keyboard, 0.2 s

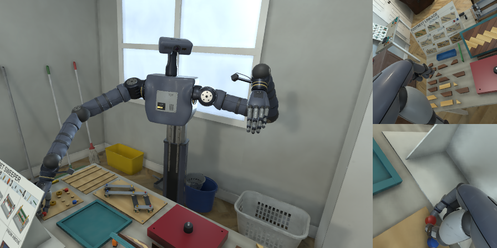R -583 697 794, -1 100 0, -14 0 -99, 4, tips 15 33 124, 16 61 125, 6 44 69, -10 40 61, -20 39 55. L 264 248 811, 0 100 0, 27 0 96, 96, tips 15 12 123, 21 -106 124, 4 -106 125, -13 -107 122, -28 -104 102. Base. Camera 718, 2 30 95, 100 -6 0

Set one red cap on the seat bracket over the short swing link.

R> r4 x4 middle 0 0 -2 ring 0 0 -2
